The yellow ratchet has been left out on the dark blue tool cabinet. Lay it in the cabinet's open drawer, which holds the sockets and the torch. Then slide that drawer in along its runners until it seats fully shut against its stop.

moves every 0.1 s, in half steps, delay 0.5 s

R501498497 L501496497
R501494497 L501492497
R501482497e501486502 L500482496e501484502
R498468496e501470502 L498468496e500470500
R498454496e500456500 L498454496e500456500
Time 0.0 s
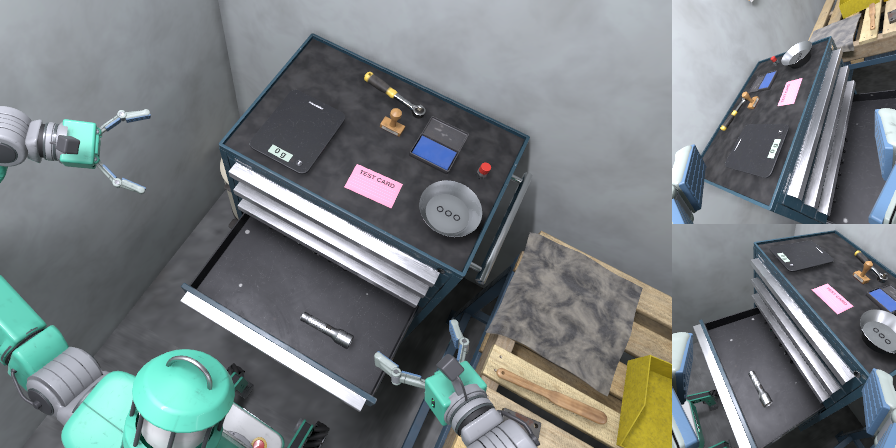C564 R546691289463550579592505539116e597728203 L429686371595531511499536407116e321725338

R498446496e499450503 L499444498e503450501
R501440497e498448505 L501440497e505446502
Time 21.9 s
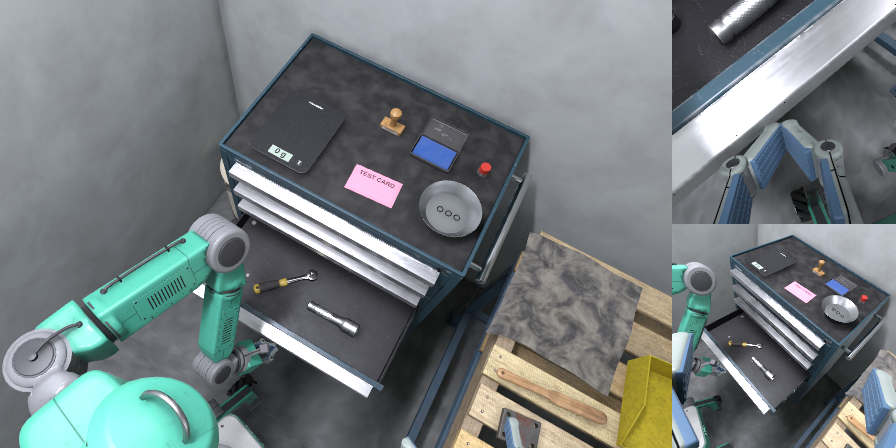C564 R549658255483550585598506517116e579696159 L480837314559574533550499413000e454732347

L547494588
L547496588e489484509
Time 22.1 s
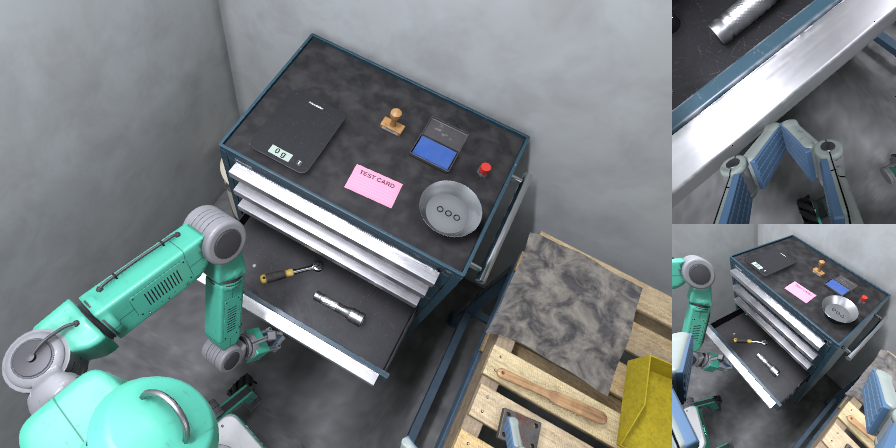C564 R549658255483550585598506517116e579696159 L485838322559574533550499413000e452728349

L546496587e494486505
L544494583
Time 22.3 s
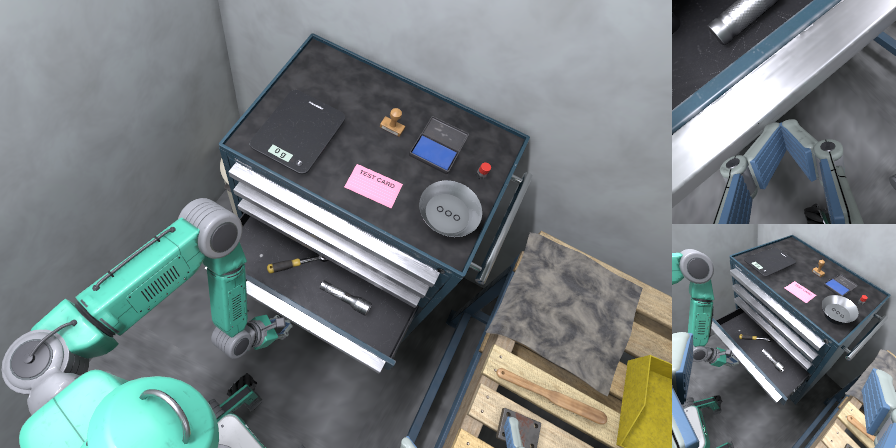C564 R549658255483550585598506517116e579696159 L490838330559574533550499413000e451724351

L541494578
L535494567
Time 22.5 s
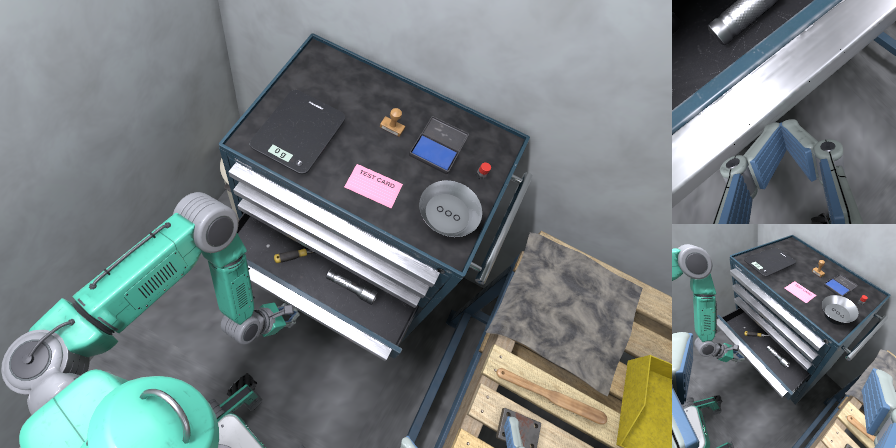C564 R549658255483550585598505517116e579696159 L495838339559574533550499413000e449721353

L529494557
L522496542
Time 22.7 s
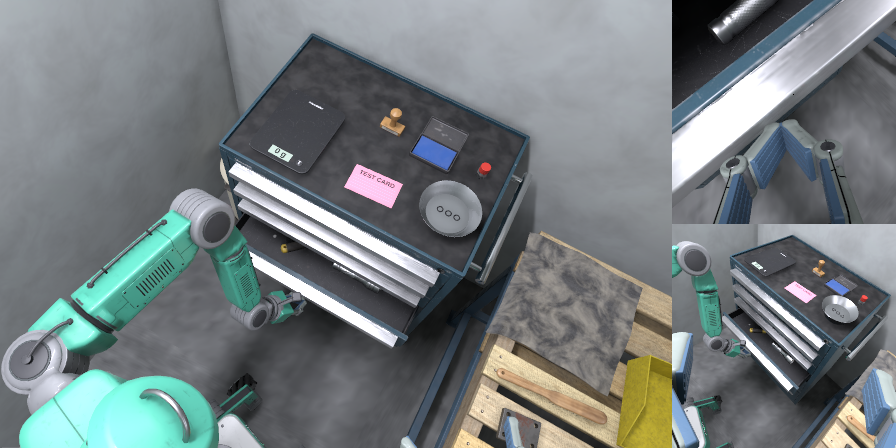C564 R549658255483550585598505517116e579696159 L499838347559574533550499413000e447720355

L516496531
L511496522
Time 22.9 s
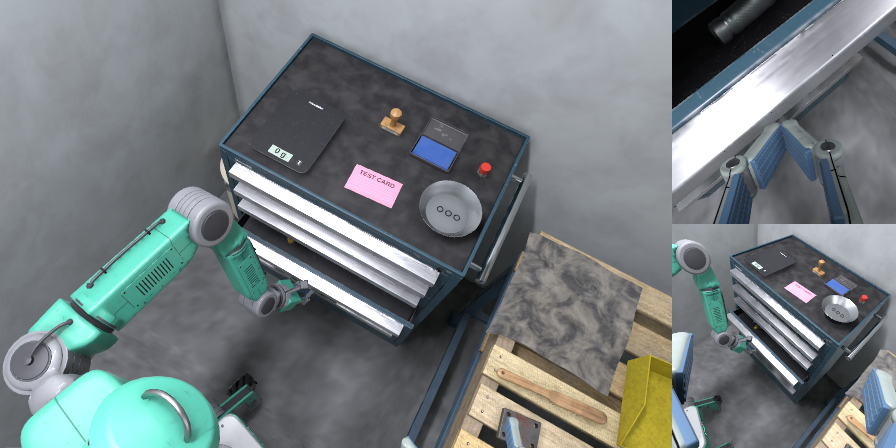C564 R549658255483550585598506517116e579696160 L504838355559574533550499413000e447719355

L508498516e508502494
L506498510
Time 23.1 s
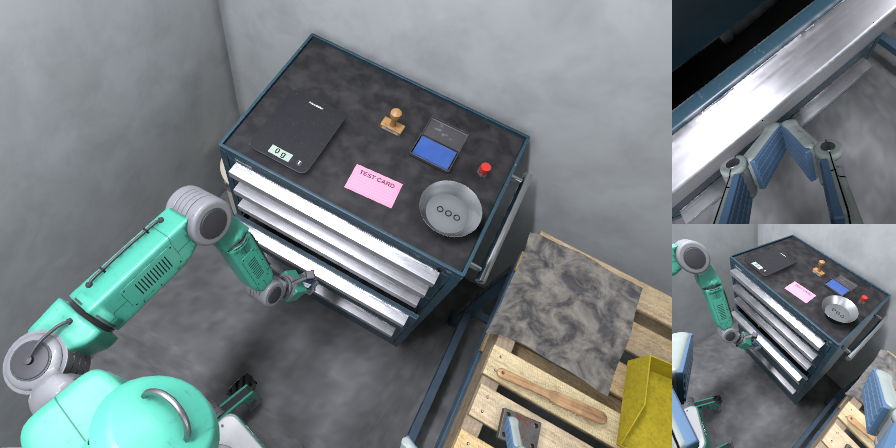C564 R549658255483550585598505517116e579696160 L508837362559574533550499413000e446719356

L505496509
L504496507
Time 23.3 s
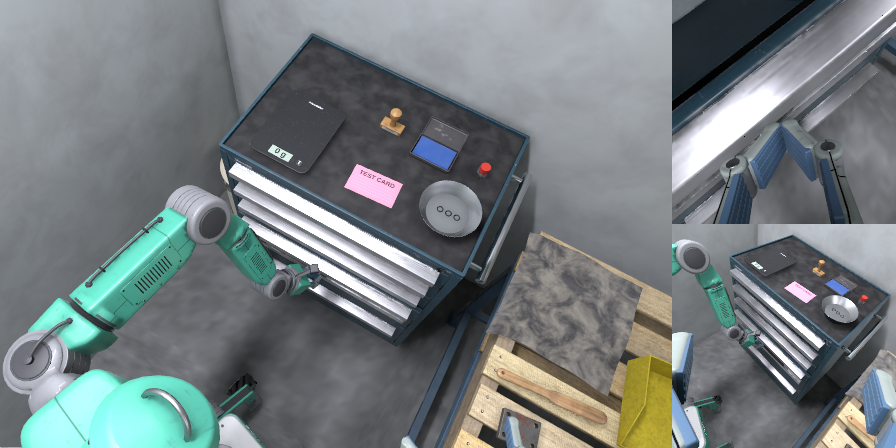C564 R549658255483550585598506517116e579696160 L510837366559574534550499413000e445719356

hold
hold
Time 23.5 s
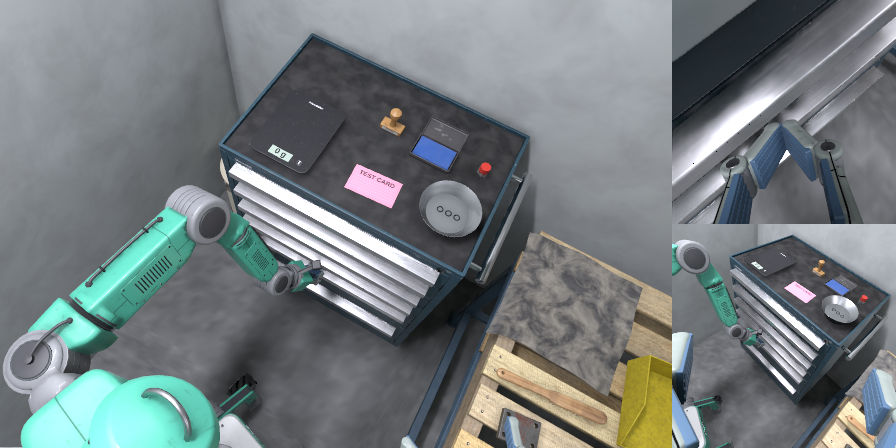C564 R549658255483550585598506517116e579696160 L511837368559573534550499414000e445720356

L493496488
L480496467502500499540
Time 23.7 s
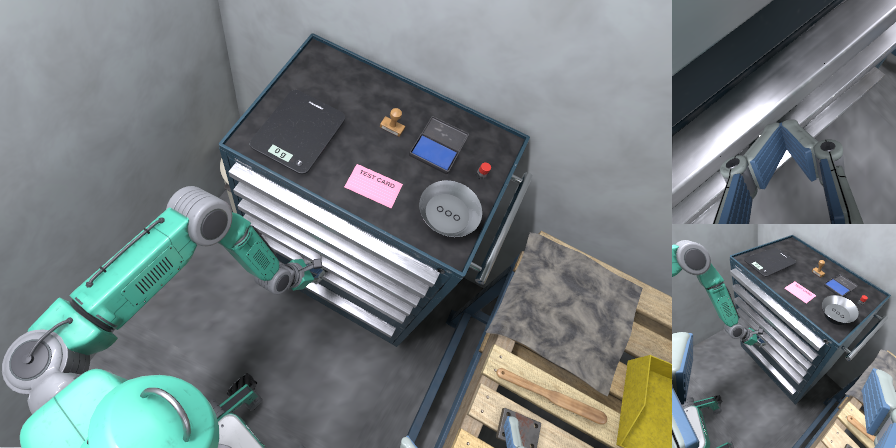C564 R549658255483550585598505517116e579696159 L511837369559574534550499413000e446720356

L463492437500500500540
Re501502502 L453482422500500500540e508480494
L450468414500500500540e511470491
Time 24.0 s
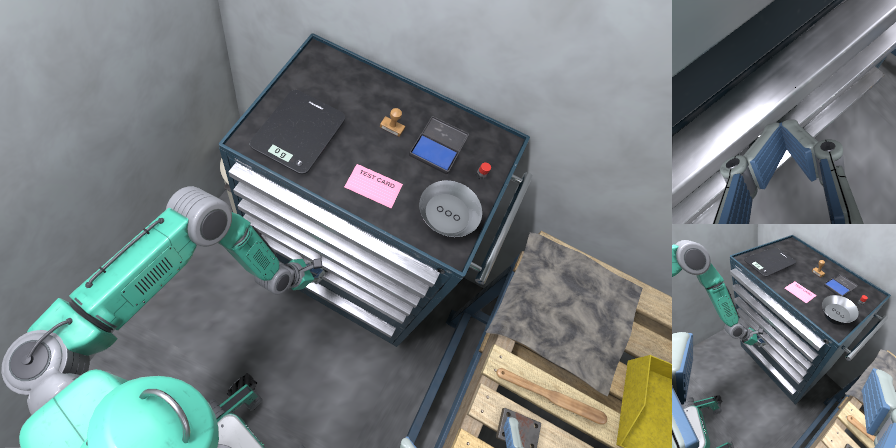C564 R549658255483550585598505517116e579696159 L511837369559574533550499413000e446720356

L452458418500500500540e509464492
L458456428500500500540e508470491
